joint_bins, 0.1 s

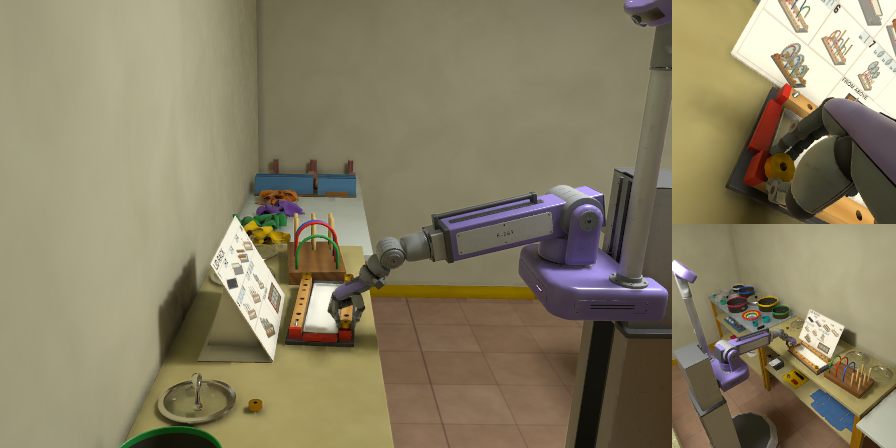R joints -7 78 16 -15 -43 25, 643 53 900, -1 1 -100, 98 -19 -1, 21, tips 12 29 122, 24 64 123, 6 67 123, -8 29 65, -17 31 57. Torso joints 707. Base. Camera 713 1623 1659, -2 -96 -29, -100 2 2

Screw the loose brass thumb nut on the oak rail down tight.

124 129 133 115 115 157 13 129 128 127 128 128 128 128 127 127 128 128 128 128 128 128 128 128 128 128
